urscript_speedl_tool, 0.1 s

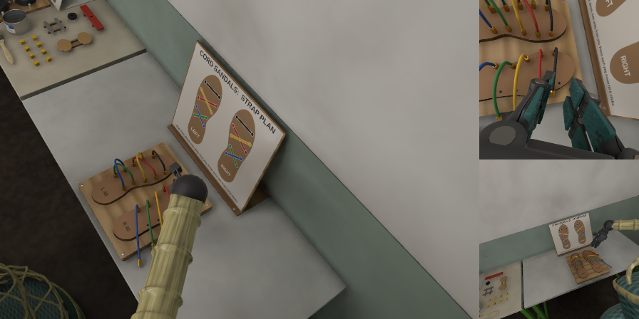R -69 1059 598, -10 88 47, 98 0 20, 25. Base. Camera 1206, 7 82 57, 100 -8 0

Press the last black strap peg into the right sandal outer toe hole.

speedl(in_tool([-0.074, 0.010, 0.106, 0.22, -0.12, -0.61]), a=5)
rq_move(197)
set_base([0.000, 0.000, 0.00])
